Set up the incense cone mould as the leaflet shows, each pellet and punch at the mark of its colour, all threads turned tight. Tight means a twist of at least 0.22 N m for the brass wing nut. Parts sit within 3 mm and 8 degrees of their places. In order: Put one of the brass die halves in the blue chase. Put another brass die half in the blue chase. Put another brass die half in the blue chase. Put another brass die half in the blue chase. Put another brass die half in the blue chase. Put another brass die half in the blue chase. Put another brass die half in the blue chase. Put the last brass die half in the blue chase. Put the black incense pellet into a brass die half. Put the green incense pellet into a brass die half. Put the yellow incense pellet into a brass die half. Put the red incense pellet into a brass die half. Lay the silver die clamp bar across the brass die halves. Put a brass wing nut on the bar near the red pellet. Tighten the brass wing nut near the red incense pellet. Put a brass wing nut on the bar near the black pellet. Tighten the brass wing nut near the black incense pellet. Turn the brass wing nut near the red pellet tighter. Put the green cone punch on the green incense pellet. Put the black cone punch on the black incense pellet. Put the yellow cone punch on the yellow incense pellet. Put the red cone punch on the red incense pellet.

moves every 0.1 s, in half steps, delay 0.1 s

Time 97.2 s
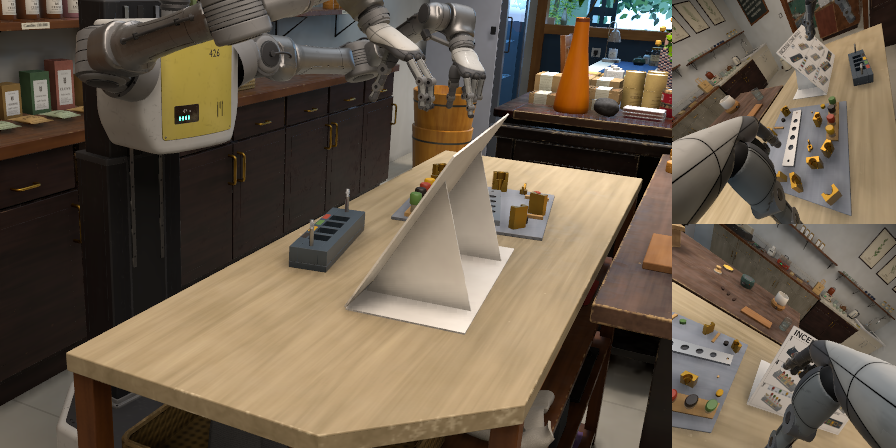C517 R535553632500600500581500442104t509490633i525612635m507613635r489613631e458512581 L581571721492600499468498595073t509510633i517388634m506453581r489457571e519553803

L538522464498518492500e530476468
L536518472498516492500e526478470
L530514482500512492500e520480478
L522512488500508492500e514484484
L516506492500504494500e510494490
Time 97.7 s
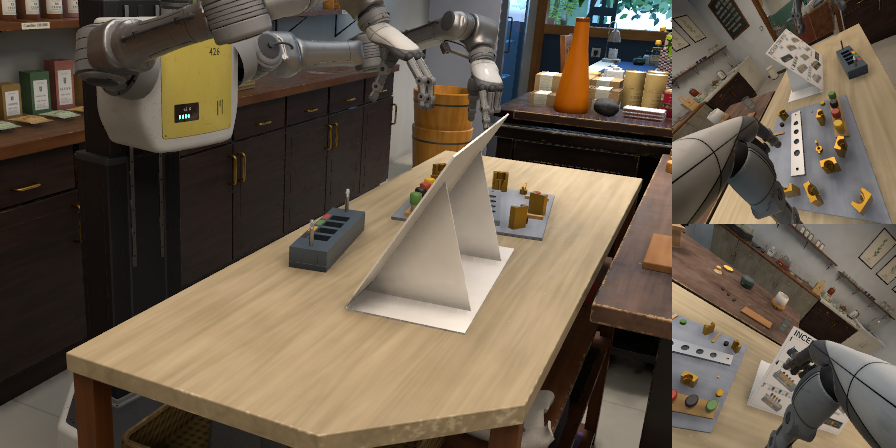C517 R535553632500600500581500442104t509490633i525612635m507613635r489613631e458511581 L591577714498600500482499598073t509510633i517388634m506453581r489457571e526546796

L508500496500502496500e508494492
hold
hold
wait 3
L496496500
L494494500
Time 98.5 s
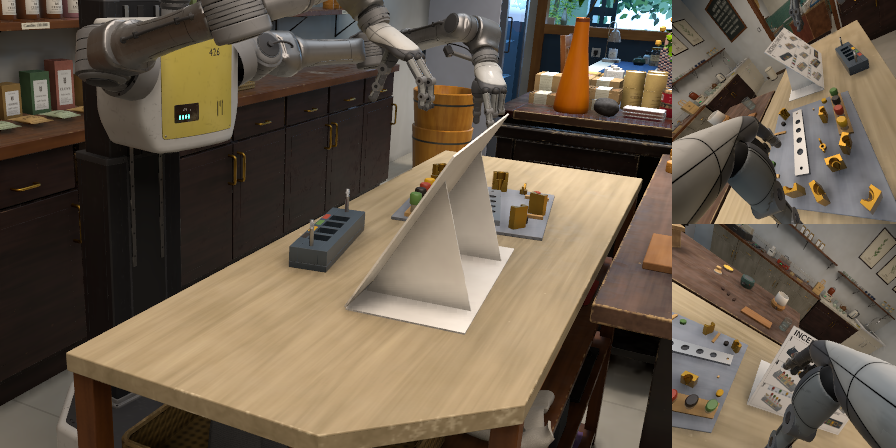C517 R535553632500600500581500442104t509490633i525612635m507613635r489613631e458511581 L593578713500600500483500599073t509510633i517388634m506453581r489457571e527544795

hold
hold
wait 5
R494498498 L496502500t500498501i500502501
R480498488 L496520502t501494501i500509502
R462496474 L498544502t502491500i500512501
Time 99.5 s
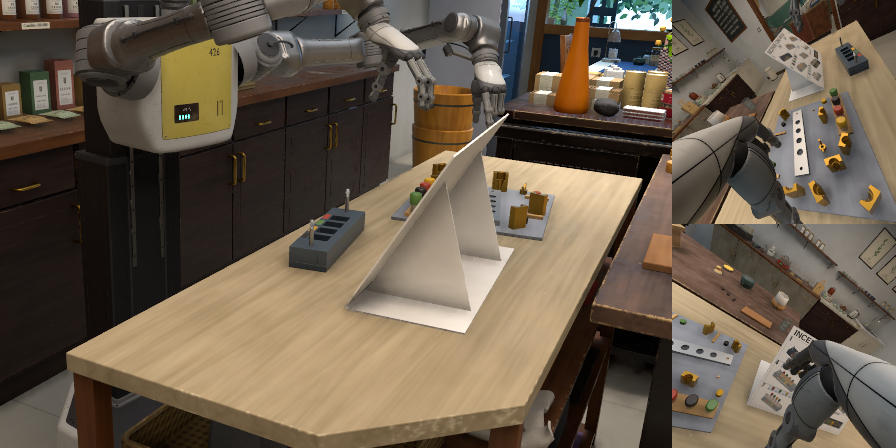C517 R535553632500600500581500442104t509490633i525612635m507613635r489613631e458511581 L593578713500600500483500599073t509510633i516388634m506453581r489457571e527544795

R441494455 L498568500t502490500i500513500
R423494443 L498582500i500510499
R405492433 L496574500i500509500
R393490427 L496556500t501498498i500509500
R389492421 L496528500t501495500i500510500
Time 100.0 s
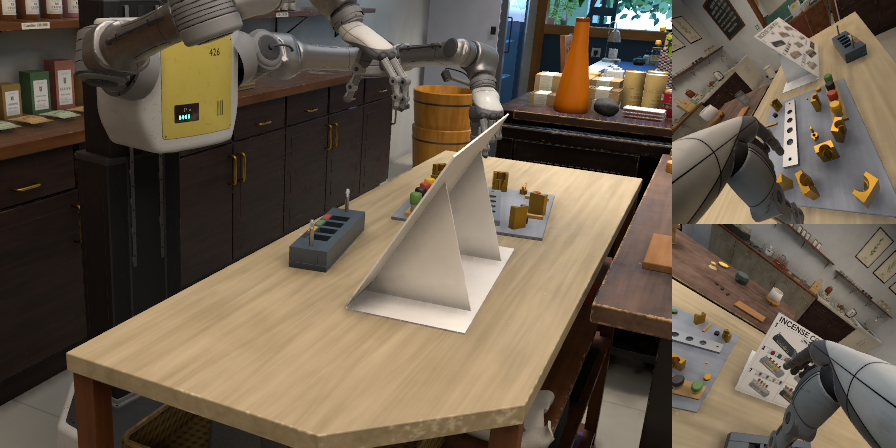C517 R520552621501600500581499442104t509490633i525612635m507613635r489613631e444511567 L593595713499600500483500599051t511498634i517407635m506453581r489457571e526551796

R389492421 Lt501492500i499505500
R389492421 Lt502490500i500505500
R389492421 Lt502489500i500504500
R389492421 Lt500500501i500501500
R389490421 Lt500494500i501509499m500500498r500500499
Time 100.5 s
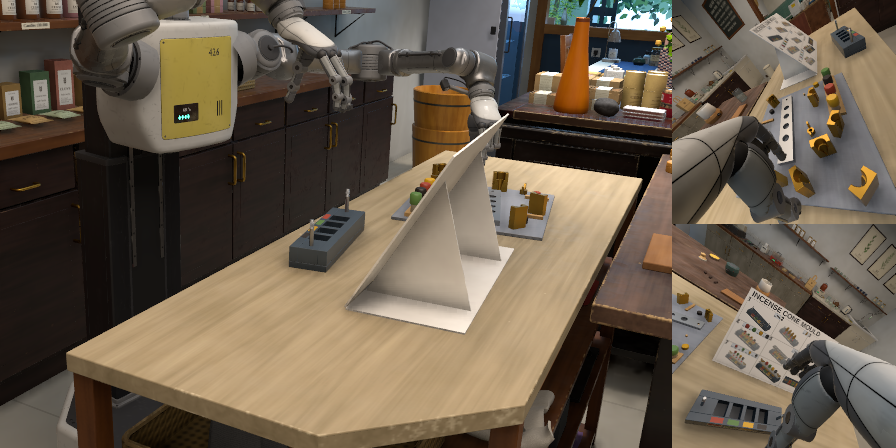C517 R492551600501600500581499442104t509490633i525612635m507613635r489613631e413512550 L593599713500600500483500599034t513486634i516417635m506453581r489457571e526553796

R387490419 Lt500502500i500501500m500500499r499500500
R387492419 Lt501498500r500500501
R389492419 Lt500497500m500500501r500500501
R389492421
R389492421 Lt500495500i500504500r500500499
